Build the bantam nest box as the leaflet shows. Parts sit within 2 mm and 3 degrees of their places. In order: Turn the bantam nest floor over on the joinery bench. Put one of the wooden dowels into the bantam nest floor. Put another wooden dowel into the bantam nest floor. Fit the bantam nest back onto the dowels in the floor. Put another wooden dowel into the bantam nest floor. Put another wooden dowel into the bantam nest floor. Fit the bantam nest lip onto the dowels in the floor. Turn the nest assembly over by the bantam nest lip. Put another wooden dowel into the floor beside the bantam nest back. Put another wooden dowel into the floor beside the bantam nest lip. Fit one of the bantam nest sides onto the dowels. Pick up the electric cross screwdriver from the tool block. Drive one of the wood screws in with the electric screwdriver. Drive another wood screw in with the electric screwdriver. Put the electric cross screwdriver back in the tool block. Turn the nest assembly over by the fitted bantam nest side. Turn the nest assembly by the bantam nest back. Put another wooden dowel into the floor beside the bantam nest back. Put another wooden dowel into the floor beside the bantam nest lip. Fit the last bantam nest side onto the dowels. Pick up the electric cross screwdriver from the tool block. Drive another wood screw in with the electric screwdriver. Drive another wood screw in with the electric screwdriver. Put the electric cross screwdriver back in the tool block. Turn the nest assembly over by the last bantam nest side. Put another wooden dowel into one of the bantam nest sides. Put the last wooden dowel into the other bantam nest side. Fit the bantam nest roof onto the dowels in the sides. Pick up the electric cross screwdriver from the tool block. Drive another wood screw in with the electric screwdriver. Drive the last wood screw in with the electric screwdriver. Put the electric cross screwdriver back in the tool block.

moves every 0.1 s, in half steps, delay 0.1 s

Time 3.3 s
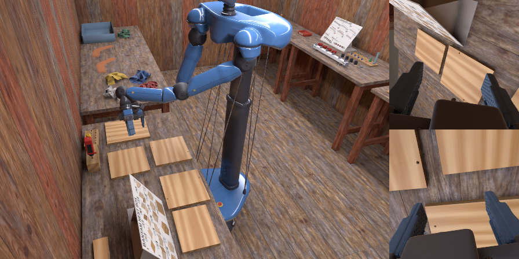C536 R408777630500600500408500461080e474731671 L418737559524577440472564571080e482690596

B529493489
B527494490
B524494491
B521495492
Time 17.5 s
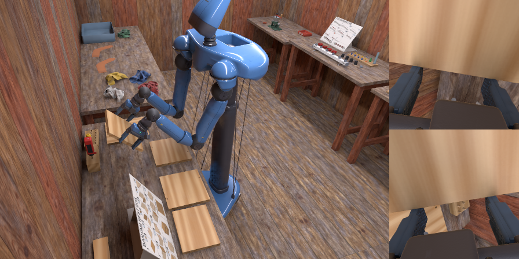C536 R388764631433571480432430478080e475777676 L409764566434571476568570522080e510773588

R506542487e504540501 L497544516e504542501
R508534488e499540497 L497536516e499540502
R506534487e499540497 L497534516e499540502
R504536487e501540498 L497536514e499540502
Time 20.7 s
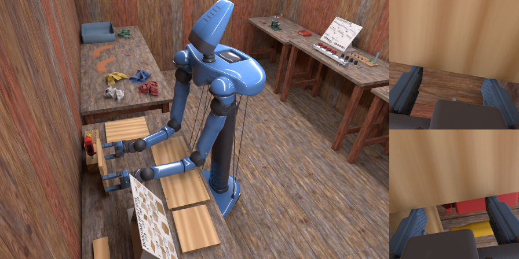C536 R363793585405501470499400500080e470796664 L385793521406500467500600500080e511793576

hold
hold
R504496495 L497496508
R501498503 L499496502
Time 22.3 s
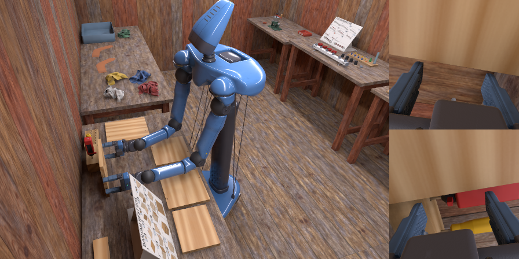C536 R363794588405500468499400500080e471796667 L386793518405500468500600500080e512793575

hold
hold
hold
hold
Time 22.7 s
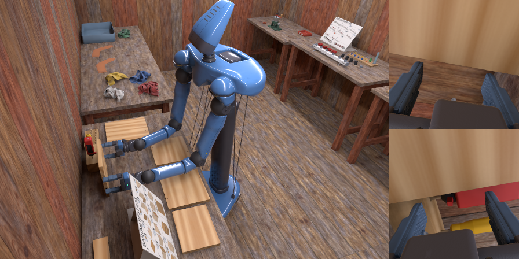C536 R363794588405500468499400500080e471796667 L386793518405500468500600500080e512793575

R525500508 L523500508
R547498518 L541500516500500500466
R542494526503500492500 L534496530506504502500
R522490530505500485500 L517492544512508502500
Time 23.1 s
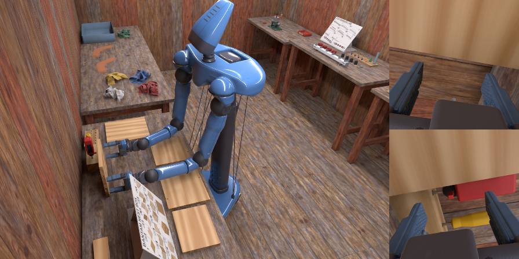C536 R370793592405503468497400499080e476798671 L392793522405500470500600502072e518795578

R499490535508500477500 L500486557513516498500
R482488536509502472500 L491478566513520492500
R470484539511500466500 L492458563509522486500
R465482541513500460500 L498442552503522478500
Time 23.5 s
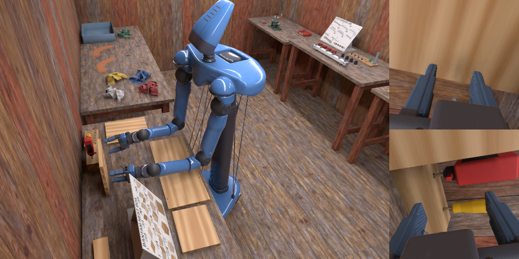C536 R367791600408525470476403493080e475798672 L391788535402508483507599511046e519796580

R468480540513500462500 L501432542499516472500
R472484533511498468500 L498434537498510468500
R481492519506498481500 L492440535500504462500
R494496506 L486444535501498460500
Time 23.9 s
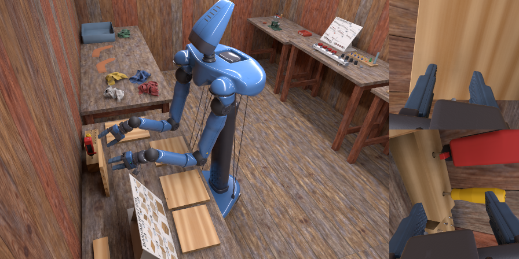C536 R361787607417548472455412485080e466795668 L390774544406532491531595509046e510793578

L480450534502492456500
L477456532505488453500
L475458532507484454500
L475460530506482458500
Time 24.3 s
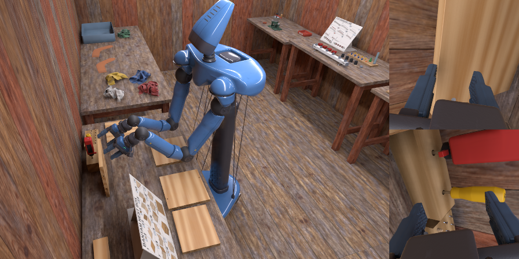C536 R361787607417548472455412485080e466795668 L386764550420558486556581515046e494785576

L479466527504484463500
L487474521503488472500
L494486511501494485500
hold
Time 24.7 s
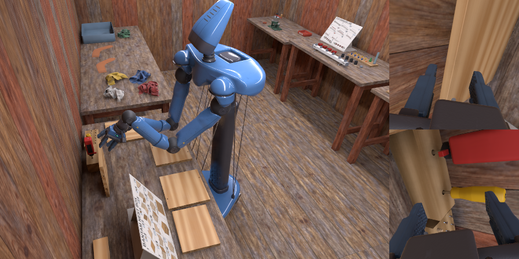C536 R361787607417548472455412485080e466795668 L382757556439576479573564524046e474768578

hold
R500500500
L499500502
hold
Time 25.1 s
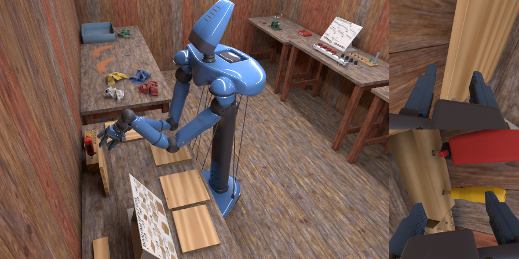C536 R361787607417548472455412485080e466795668 L382758555439576479573564524046e474768578

hold
hold
L487516496
L473534491
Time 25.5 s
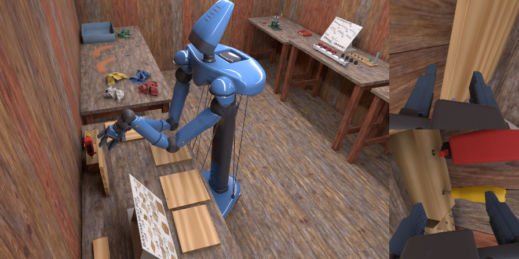C536 R361787607417548472455412485080e466795668 L381759555439576480573565524046e474768578

L468540489
L473536491
L496524499
L521514507499500502500
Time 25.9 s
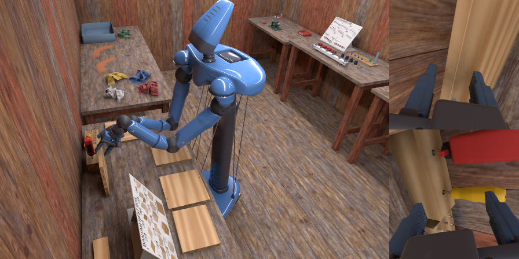C536 R360787607417548472455412485080e466795668 L376767554439577480573564524046e475769578

L538506513499500504500
L546506515499500504505
L551512517499500504500
L554514520499500504514
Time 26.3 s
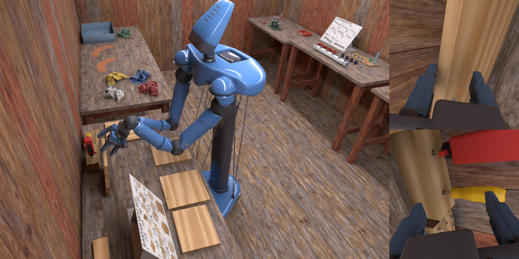C536 R361787607417548472455412485080e466795668 L386769557437574479571567523046e482777580

L559518520499500504500
L563524521499500504525
L561532520498500506500
L559538520
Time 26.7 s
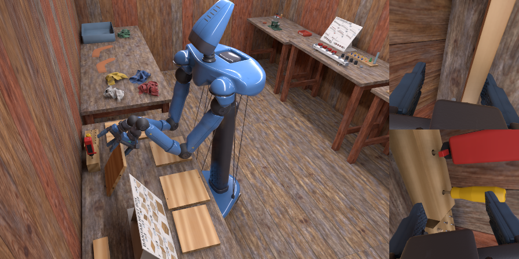C536 R361787607417548472455412485080e466795668 L399774562434572478568570522075e495787584

L555546518499498504500
L551550517
L547556516
L544560513
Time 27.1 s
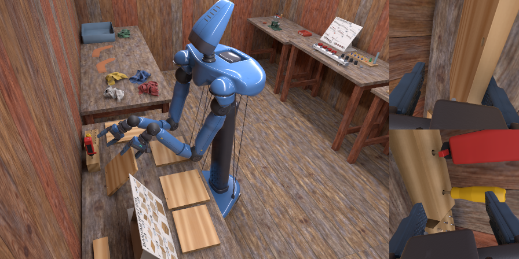C536 R361787607417548472455412485080e466795668 L410784565433570477567571522075e508793587

L538560513
L532558511
L527556509
L521552507
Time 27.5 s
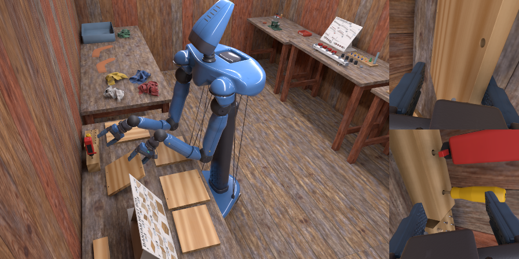C536 R361787607417548472455412485080e466795668 L418799568433570477567571522075e526798589

L515548505
L513542504
L509536503
L508532503
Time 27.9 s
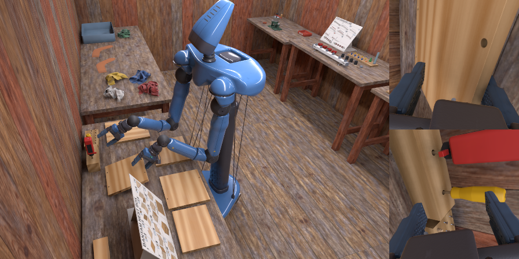C536 R361787607417548472455412485080e466795668 L421809569433571477567571522075e534799590

L506528502501500498500
L508526503501502496500
L513518504506502489500
L517512506506500481500
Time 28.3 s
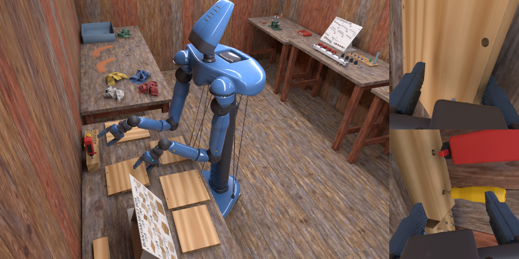C536 R361787607417548472455412485080e466795668 L424815570436574479570568523075e536799591

L517508506508498477500
L518506508508500475500
L517506506508500475500
L517508506508500477500
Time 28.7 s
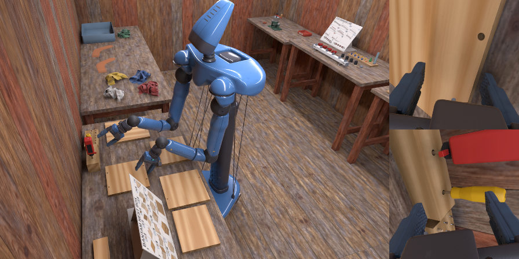C536 R361787607417548472455412485080e466795668 L427816571448584483579555526075e531799590

L509504503504500487500
hold
hold
hold
hold
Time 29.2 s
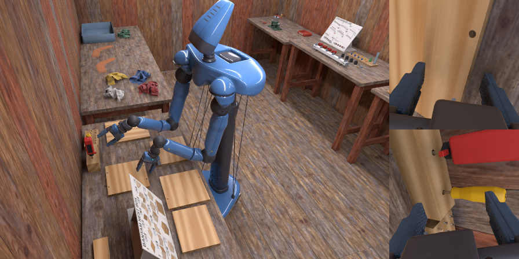C536 R361787607417548472455412485080e466795668 L428817571455588485584547528075e527798589

hold
L501500498
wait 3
R489506522490516486460 L500478500
R478514541480534472460 L500456500
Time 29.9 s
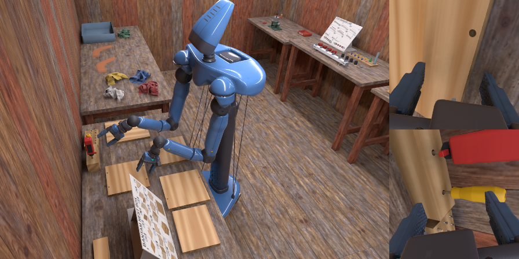C536 R360788607417549473453413487080e465795667 L429817571455588485584547528075e526798589

R470516545477540469460 L500448500
R468518544475542468500 L500452500
R465516541475542468500 L500470500
R461516535475542467500
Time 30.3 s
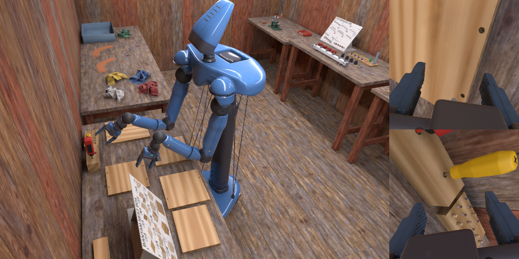C536 R354791617424564487435427520080e455791664 L429806571455588485584547528075e522797589

R460514531475542467500
R459514529477542469500
R460514527477542469460
R462512525477542467467
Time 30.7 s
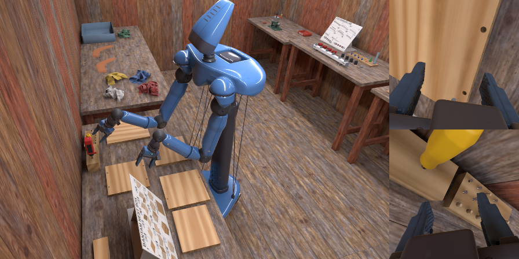C536 R344795624440580496432451554046e441783660 L429806571455588485584547528075e522797589

R463508522477542469500
R465508518477542469500
R466508514477542469500
R468506508476542471500
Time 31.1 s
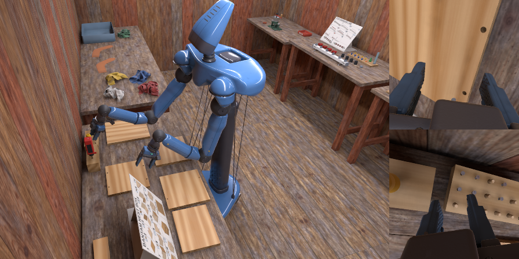C536 R337797628457590497443476578027e430775660 L429806571455588485584547528075e522797589

R473504504478538476500
R480500502484532480500
R490498499491518489500
R498498499497506497500
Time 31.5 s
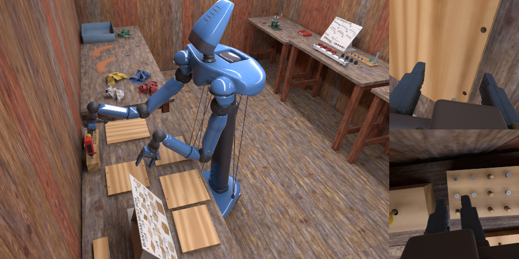C536 R330798630475597492468500595020e418762660 L429806571455588485584547528075e522797589

hold
hold
R492508518
R485516539
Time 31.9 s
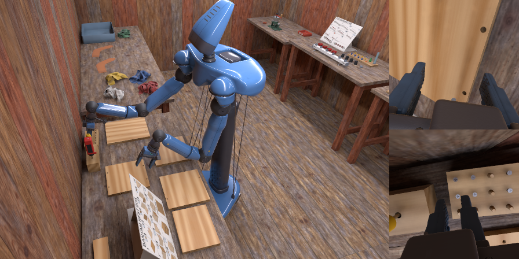C536 R330798630475597491469500595020e418762661 L429806571455588485584547528075e522797589

R481518551
R481518551
R485516546
R489512534
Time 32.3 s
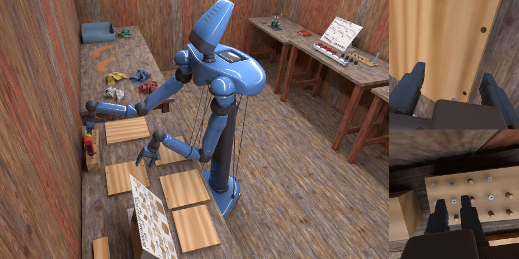C536 R326803641476597491469501595020e416763666 L429806571455588485584547528075e522797589

R494506519
hold
hold
hold
hold
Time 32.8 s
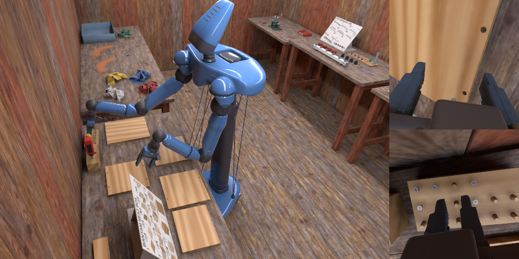C536 R325804644475597491468500595020e416763667 L429806571455588485584547528075e522797589

hold
R502498501
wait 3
R500518500
R499534502
R499534502
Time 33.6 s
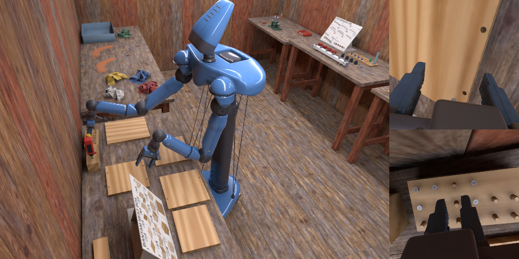C536 R325807644476597491468500595020e416763668 L429806571455588485584547528075e522797589

R500526500
R500516500
hold
hold
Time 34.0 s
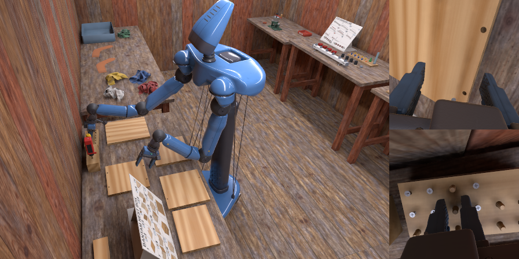C536 R325811644475597491468500595020e417764668 L429806571455588485584547528075e522797589

R500498500500500500480
hold
hold
hold
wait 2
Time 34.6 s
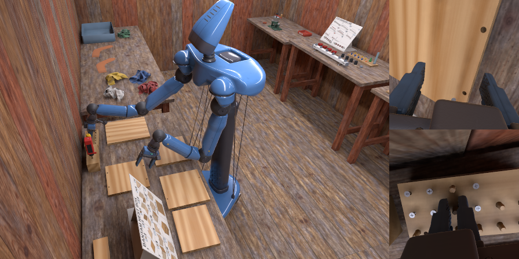C536 R325811644476597491468500595006e417764668 L429806571455588485584547528075e522797589

hold
hold
R500478500
R503458499
R511454491502500501500
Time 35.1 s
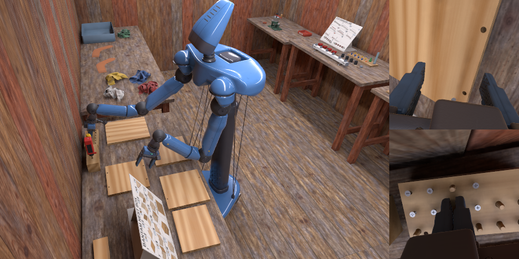C536 R325808644475597491468500595006e416763668 L429806571455588485584547528075e522797589

R521458480504500499500
R538462462
R552466446505498497500
R565470431505498497500
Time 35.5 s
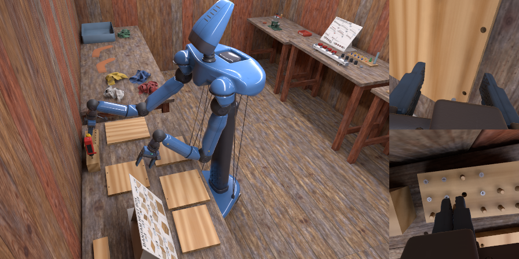C536 R331799638476597494468498595006e420766663 L429806571455588485584547528075e522797589

R576470422505498497500
R581474413503496497500
R580480406
R575488401501496498500
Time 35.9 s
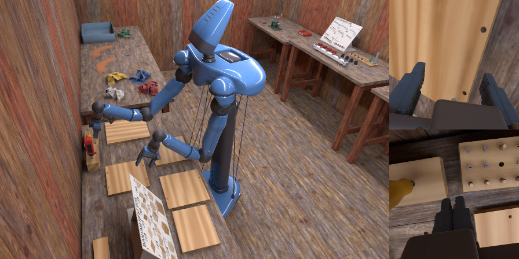C536 R348793620477597496466496594006e428770653 L429806571455588485584547528075e521797589

R568496396501496498500
R560506389499498497500
R552514387
R543524388496502499500
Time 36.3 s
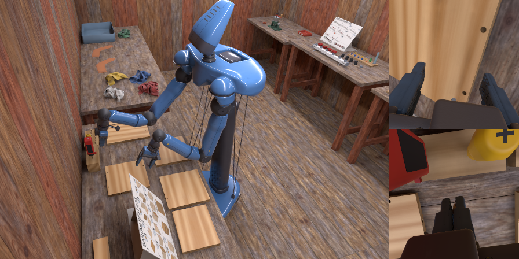C536 R363793596478598496464496593006e434768641 L429806571455588485584547528075e521797589

R535532394496504501500
R528538408495504503500
R521540425492504504500
R512540445492502504500
